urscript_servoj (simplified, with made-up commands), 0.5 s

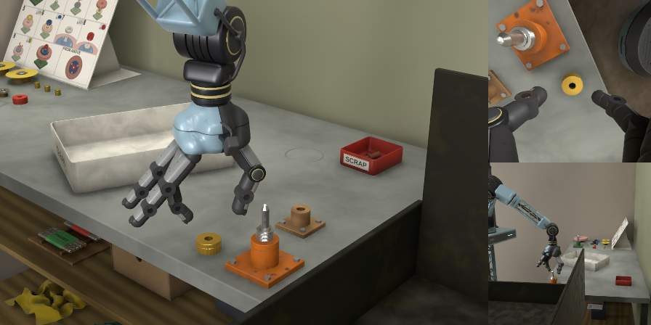R joints 40 56 49 101 -54 50 -134, 732 -65 82, -1 1 -100, -98 20 1, 63, tips 0 -44 176, 30 124 158, 0 42 178, -30 125 157. Torso joints 593. Camera 278 -994 603, 44 80 -40, 87 -49 -1
servoj([0.6914, 0.9799, 0.8478, 1.7626, -0.9365, 0.8723, -2.3411])
rq_move(149)
set_thumb([0.000, -0.044, 0.176])
set_index([0.030, 0.124, 0.158])
set_middle([0.000, 0.042, 0.178])
set_ring([-0.030, 0.125, 0.157])
set_torso([0.593])

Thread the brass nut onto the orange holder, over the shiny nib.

servoj([0.6795, 1.0303, 0.8515, 1.7499, -0.9697, 0.8918, -2.4009])
set_thumb([0.000, -0.045, 0.176])
set_index([0.030, 0.125, 0.157])
set_ring([-0.030, 0.124, 0.157])
